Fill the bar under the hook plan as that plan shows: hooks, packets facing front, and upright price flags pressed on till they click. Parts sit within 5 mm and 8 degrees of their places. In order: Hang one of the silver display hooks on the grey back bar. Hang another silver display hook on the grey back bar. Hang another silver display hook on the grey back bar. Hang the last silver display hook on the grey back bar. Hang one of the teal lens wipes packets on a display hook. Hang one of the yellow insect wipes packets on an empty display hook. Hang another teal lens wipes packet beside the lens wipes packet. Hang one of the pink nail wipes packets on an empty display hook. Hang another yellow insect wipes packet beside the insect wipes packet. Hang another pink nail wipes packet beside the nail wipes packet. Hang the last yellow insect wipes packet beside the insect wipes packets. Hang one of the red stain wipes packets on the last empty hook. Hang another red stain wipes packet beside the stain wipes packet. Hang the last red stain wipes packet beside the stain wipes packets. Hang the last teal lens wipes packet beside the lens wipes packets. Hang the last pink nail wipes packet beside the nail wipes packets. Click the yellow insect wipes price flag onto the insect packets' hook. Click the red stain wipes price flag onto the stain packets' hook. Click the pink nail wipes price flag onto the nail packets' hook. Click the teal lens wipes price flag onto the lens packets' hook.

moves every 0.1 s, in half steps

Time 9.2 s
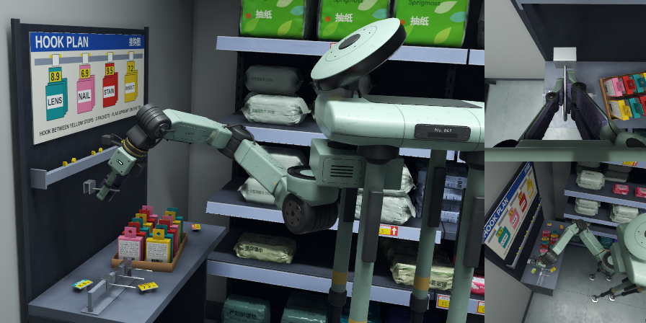C514 R412607593446583515526500597003e497584653

R476378547500502500500
R468406545
R460436544
R449468546
R441492543
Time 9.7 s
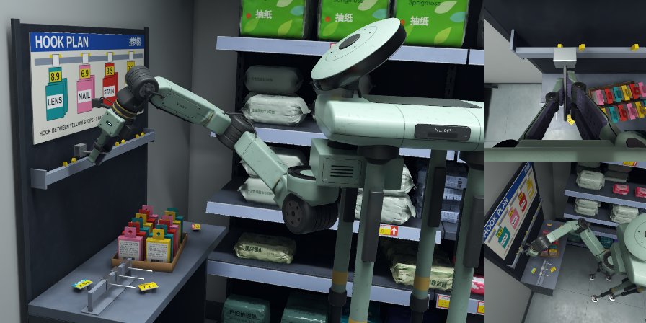C514 R404589604447583514527500596003e497576649

R444510535500500500500
R460516524
R478512512
hold
hold
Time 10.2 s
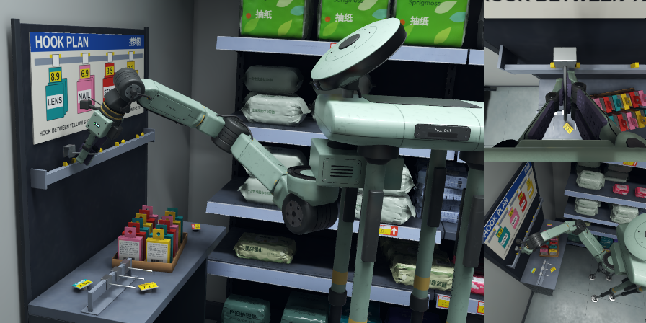C514 R395591609447583514526500596003e494578648

hold
R503512499497500497500
R503526499495500491500
R500540500494500493500
R500544500
